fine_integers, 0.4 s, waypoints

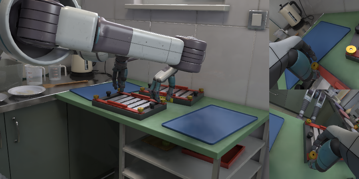R 748 -99 59, 1 2 -100, -94 34 0, 35, tips 21 30 153, 30 86 155, 6 86 154. L 716 180 61, 0 0 -100, -38 -93 0, 35, tips 21 -30 154, 30 -85 154, 5 -86 154. Base. Camera -315 -945 477, 69 67 -27, 71 -71 2
74777,-9865,5943,-17874,25601,243,3521,2126,3027,15305,3037,8624,15473,620,8551,15412,71599,17990,6124,30818,-6081,36,3506,2093,-3009,15361,3030,-8519,15448,549,-8593,15447,0,0,0

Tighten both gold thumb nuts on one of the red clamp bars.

74721,-9794,6006,-26570,16706,27,3485,2141,3012,15302,3035,8664,15476,621,8554,15408,71569,17975,6098,30812,-6084,35,3452,2097,-3014,15362,3028,-8446,15489,554,-8531,15442,-8,1,4
